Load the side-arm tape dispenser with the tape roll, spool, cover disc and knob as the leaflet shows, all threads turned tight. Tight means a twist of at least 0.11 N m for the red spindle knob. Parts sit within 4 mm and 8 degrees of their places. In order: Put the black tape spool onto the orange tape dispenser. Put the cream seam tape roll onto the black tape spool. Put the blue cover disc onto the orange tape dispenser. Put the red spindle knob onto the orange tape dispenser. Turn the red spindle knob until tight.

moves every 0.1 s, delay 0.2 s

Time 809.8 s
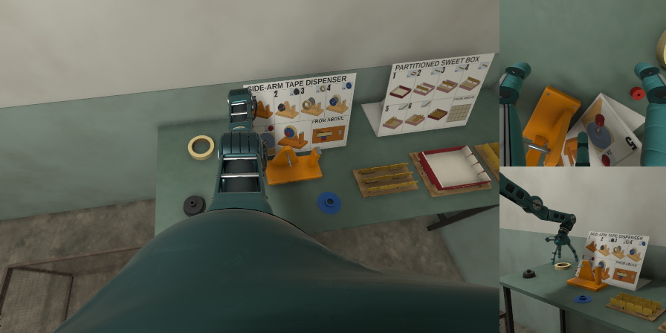C562 R497693360500600500482500598148t500416653i573542653m427542653e495611316

hold
R498501500500501500500t500506500i495497500m505497500
R496501500501503500500t500512500i490494500m510494500
R491502501502506500500t500511500i490494500m510494500
R486504501502509500500t500509500i491495500m509495500
R480505501502512499500t500506500i491495500m509495500
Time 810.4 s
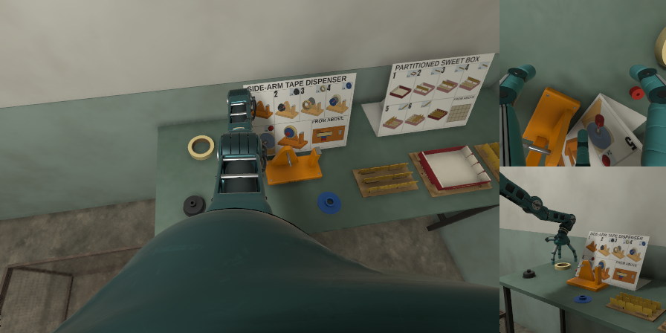C562 R496693360500600501486499599134t500425653i565538653m435538653e495611316

R474505501503515499500t500505500i491495500m509495500
R471504500503518499500t500505500i491495500m509495500
R470503498501519499500t500507500i491495500m509495500
R470502498501519500500t500508500i492495500m508495500
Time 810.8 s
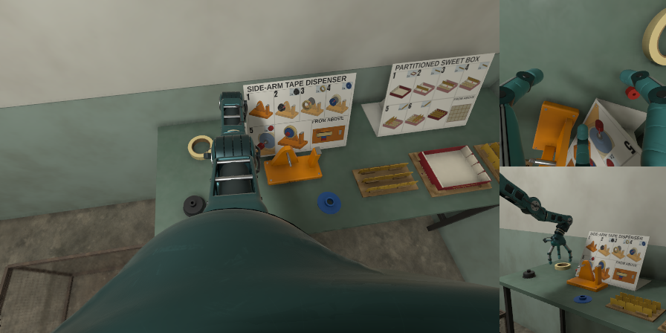C562 R486695361502600505505495600112t500433653i555532653m445532653e492612315

R470500497501519500500t500508500i496498500m504498500
R471498495500519499500t500508500i497498500m503498500
R471496494499520499500t500499500i496498500m504498500
R471494493499520500500t500508499i482490497m518490497
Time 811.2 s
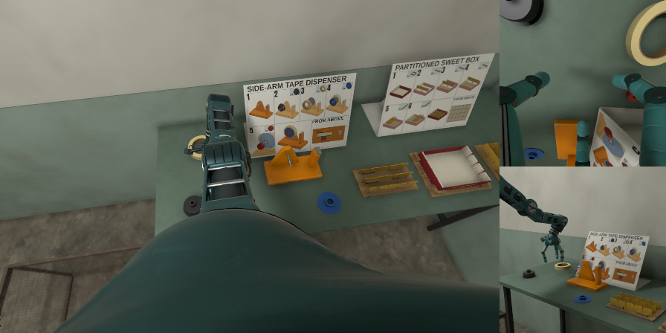C562 R473696360505600505534494594094t500442653i547527653m453527653e487614313

R471491490500519500500t500501500i500500499m500500499
R470488487500519501500t500504500i504502500m496502500
R471486485500519501500t500501500i508505501m492505501
R471483483500519501500t500501500
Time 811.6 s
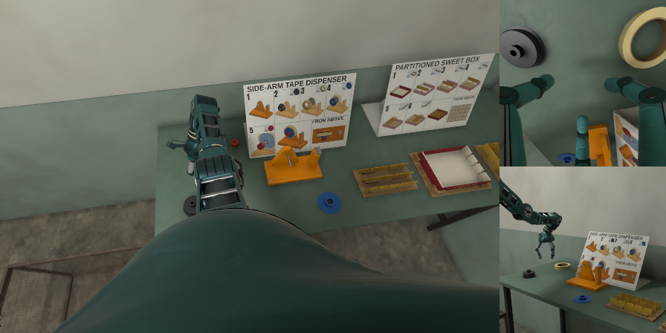C562 R461693356507600502559494580079t500447653i539522652m461522652e483620307

R471480480500520501500
R472476477500520501500i501501500m499501500
R473473474500520502500
R473472473500519502500
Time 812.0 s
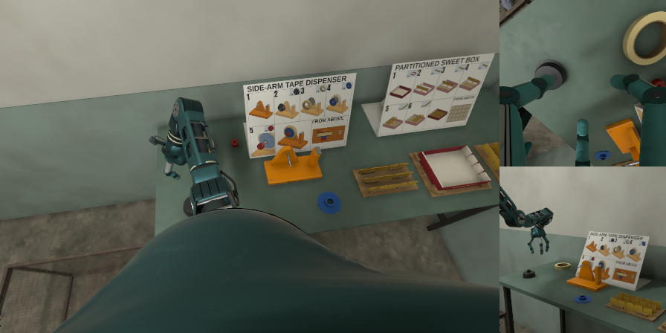C562 R448685348506600500580495560087t500448653i544526652m456526652e480628298

R473471471500519502500
R474470471500519502500
R476470472501519502500
R478472474500517502500
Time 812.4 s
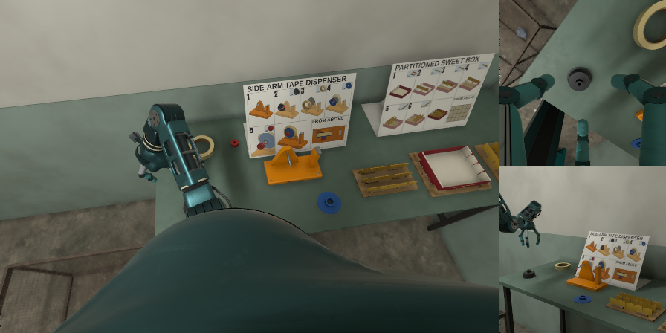C562 R436672336503600500594497535088t500448653i545526652m455526652e478634288

R482477478500514502500
R487484485500510501500
R492490490500506501500
R496494495500503501500
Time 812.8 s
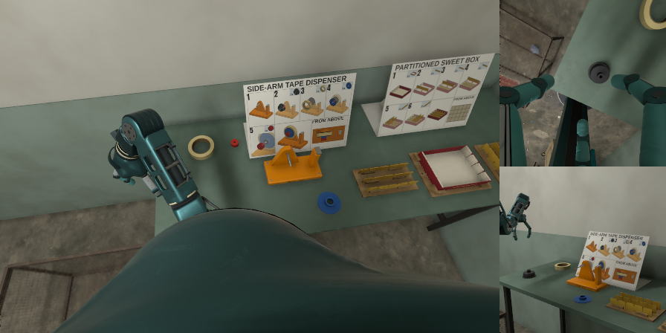C562 R427661326501600500599499512088t500448653i545526652m455526652e475637281

R499498498
hold
hold
hold
B498500494
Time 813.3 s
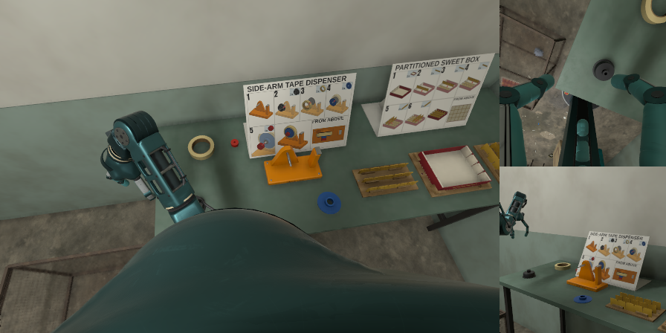C562 R425659324500600500600500508088t500448653i545526652m455526652e474637280

B493500479
R501499500500501500500 B488500461
R502499499 B484501447
B482501443
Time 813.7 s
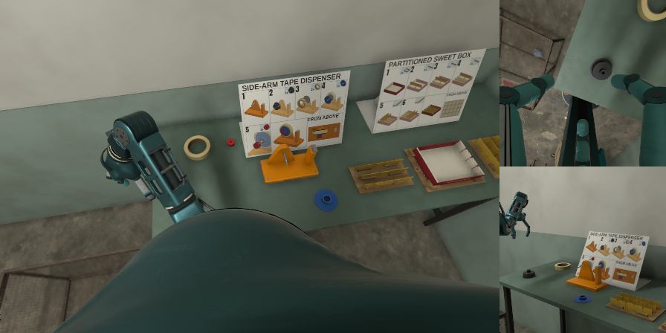C562 R426659324500600500600500508088t500448653i545526652m455526652e474637279

B483501449
B488500463
B494500481
hold
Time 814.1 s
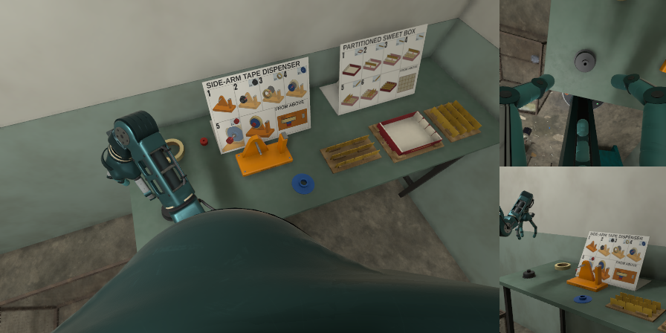C561 R425659324500600500600500507088t500448653i545526652m455526652e472637281

R498501502
hold
hold
hold
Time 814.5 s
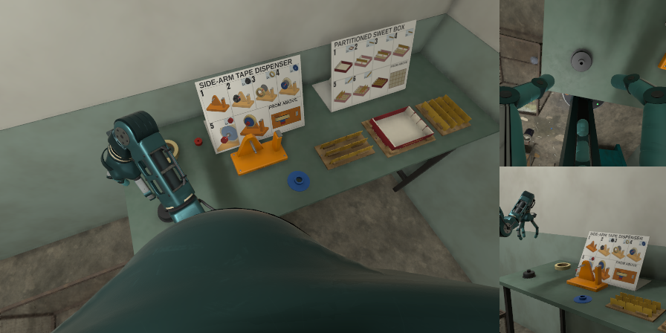C562 R425659324500600500600500507088t500448653i545526652m455526652e475637279

R500500499
R500505500e500504500
R500511501e500510500
R500516501e500516501
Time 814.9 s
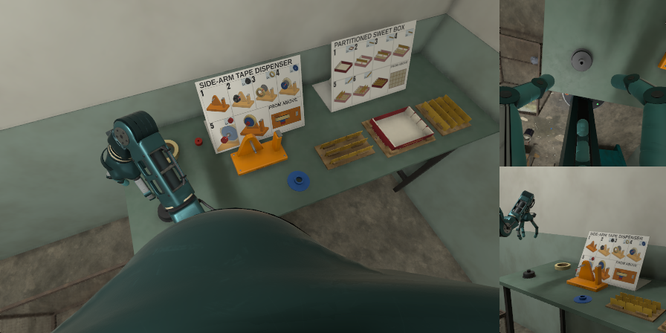C562 R425659324500600500600500507088t500448653i545526652m455526652e474637280

R500520500e500520500
R500525500e501522498
R500524500e501522498
R500523500e501521499
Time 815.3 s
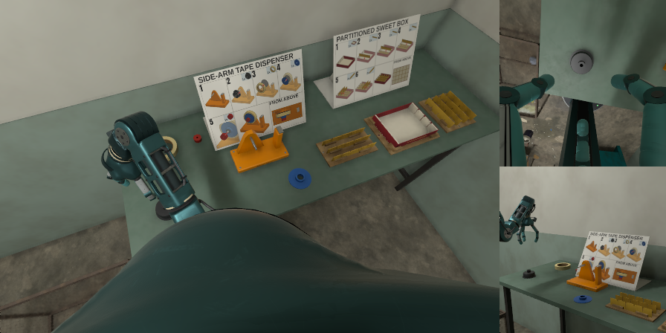C562 R425660324500600500600500507088t500448653i545526652m455526652e474636279

R500520500e500520500
R500520500e500520500
R500520500e500521500
R500521499e500521500
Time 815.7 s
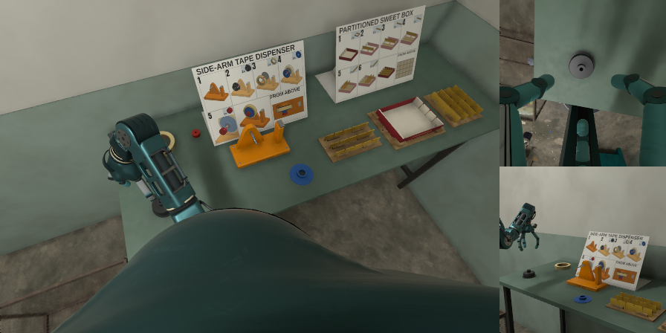C562 R425661324500600500600500507088t500448653i545526652m455526652e475637279

R500519500e500521500
R500520500e500521500
R500520500e500521500
R500521500e500521500
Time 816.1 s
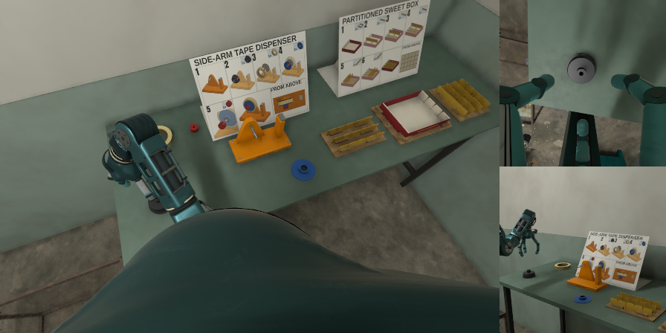C562 R425660324500600500600500507088t500448653i545526652m455526652e475637279

R500520500e500521500
R500521500e500521500
R500521500e500521500
R500521500e500521500
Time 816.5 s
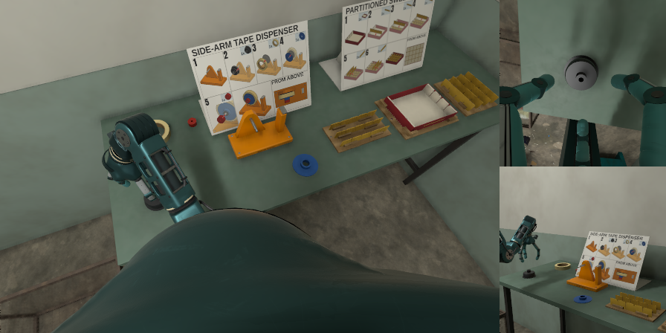C562 R425660324500600500600500507088t500448653i545526652m455526652e475637279

R501518500e500520501
R501513500e498519503
R500507500e499512502
hold
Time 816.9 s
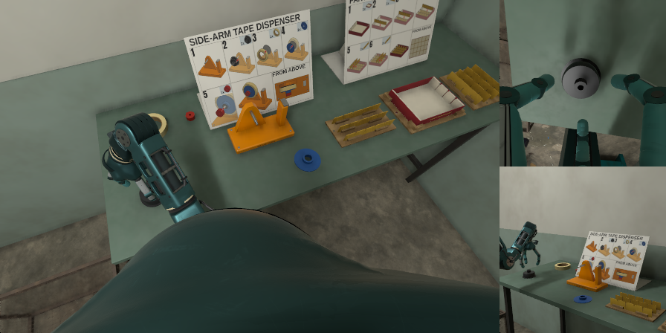C562 R425660324500600500600500507088t500448653i545526652m455526652e475637279

hold
hold
hold
R500501500
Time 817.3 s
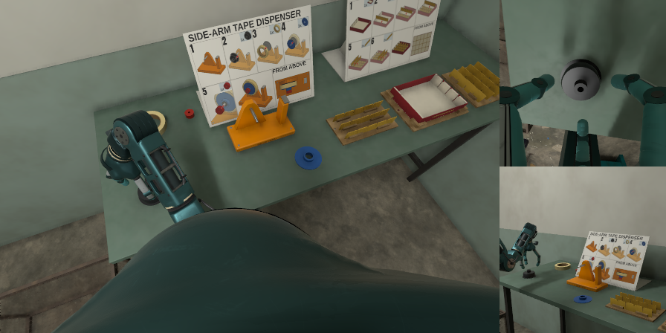C562 R425658324500600500600500507088t500448653i545526652m455526652e474637280

R500503500
R500506500
R500511499
R499518498
R499522497500499500500
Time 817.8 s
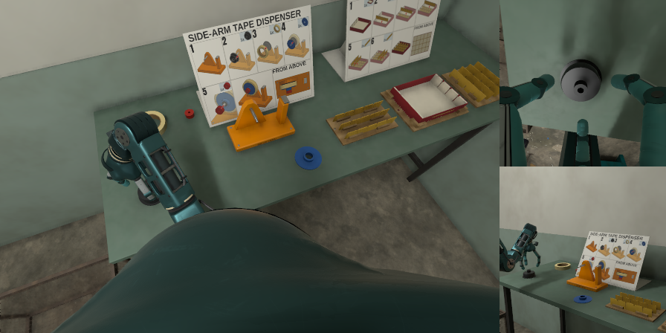C562 R425660324500600500600500507088t500448653i545526652m455526652e474638279

R499521498
R500518499
R500515500500500500500
R500511500
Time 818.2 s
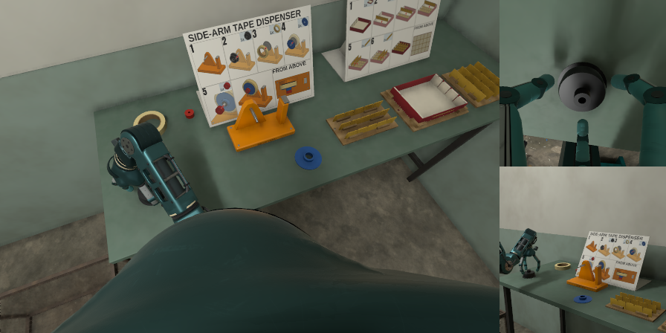C562 R425668323500600500600500508088t500448653i545526652m455526652e476640276

R500506500
hold
hold
R500500500t500502500i498499500m502499500
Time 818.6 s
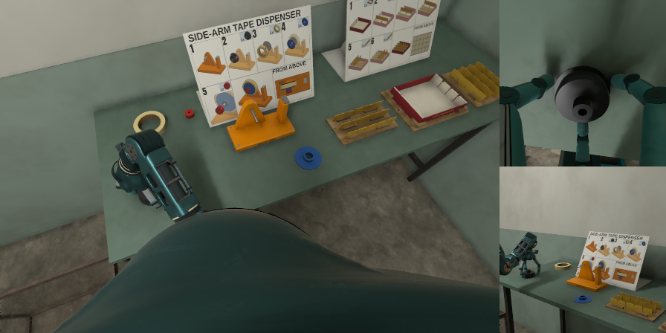C562 R425673323500600500600500508088t500448653i545526652m455526652e477640274

Rt500505500i496497500m504497500
hold
Rt500505500i496497500m504497500
Rt500505500i496498500m504498500
Rt500505500i496497500m504498500
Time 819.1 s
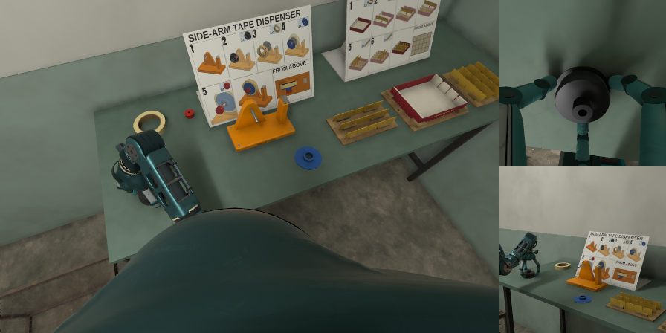C562 R425673323500600500600500508080t500452653i542524652m458524652e477640274

Rt500505500i496497500m504497500
Rt500502500i496497500m504497500
Rt500504499i495497499m505497499
Rt500514496i483490495m517490495
Rt500523493i472484490m528484490
Rt500526492i469482488m531482488
hold
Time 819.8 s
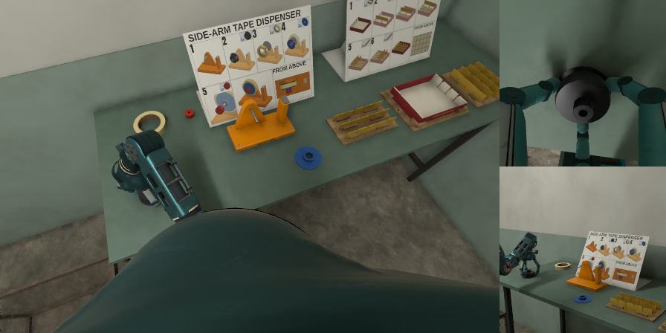C562 R425673323500600500600500508068t500459652i536521652m463521652e477640274

hold
R500497500
R500493500
R502487500501499501500
R504482501503499501500
R509478503506498502500
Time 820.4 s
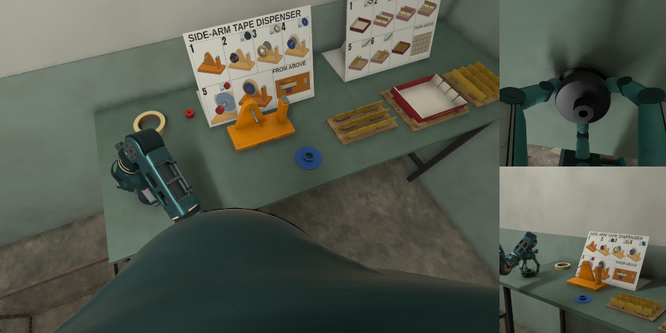C562 R425671323500600500600500508068t500459652i536521652m463521652e477640275

R515476504508497503500
R523477506510497504500
R530480508513496504500
R538484510515496504500
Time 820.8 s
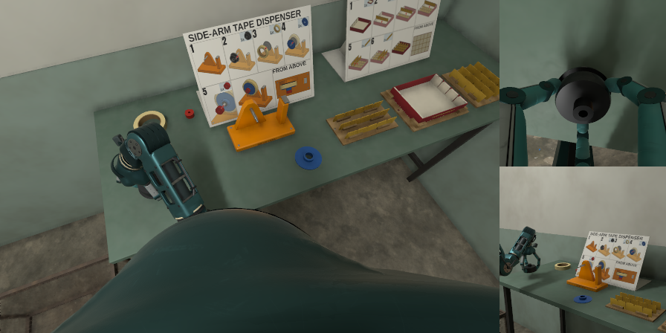C562 R430662325496599510599503511068t500459652i536521652m463521652e479641275

R543488511516496504500
R546491513517496504500
R548494514517496504500
R549496514517497504500
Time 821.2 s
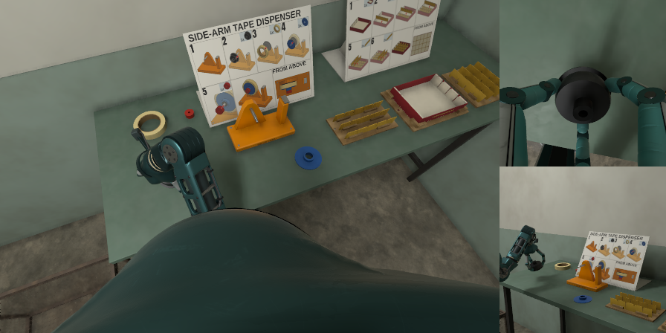C562 R446655330488594532598506519068t500459652i536521652m463521652e488644269

R548497513517497503500
R548497513517497503500
R548497513517498503500
R548498513517498503500
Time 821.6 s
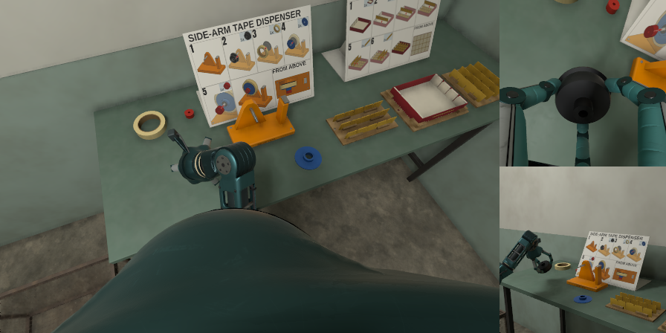C562 R467653336480582554596507526068t500459652i536521652m463521652e496647258

R548498513517498503500
R548498513517498503500
R547498512517498503500
R545498512517498502500
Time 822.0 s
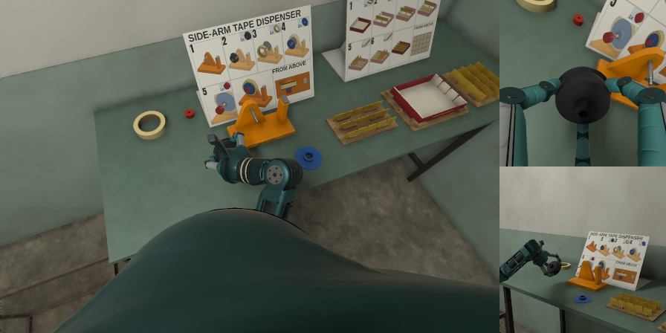C562 R488651342473564572595505530068t500459652i536521652m463521652e500648252

R542499511516499502500
R535499508513499502500
R528499506510500502500
R519499505507500501500
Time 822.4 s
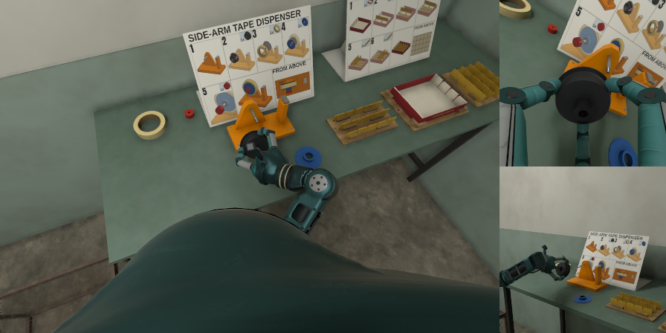C562 R507650347469543584594502534068t500459652i536521652m463521652e503647254

R512499503505500501500
hold
R501500500
hold
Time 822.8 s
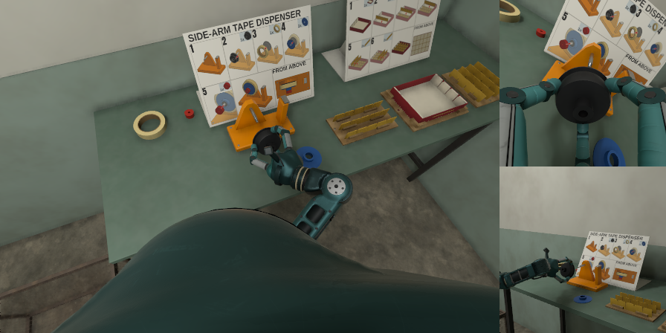C562 R514649349467534588594500535068t500459652i536521652m463521652e507647256

hold
R497501508502500500500
R493501518505500502500
R489502528508500503500
R487502534510500504500
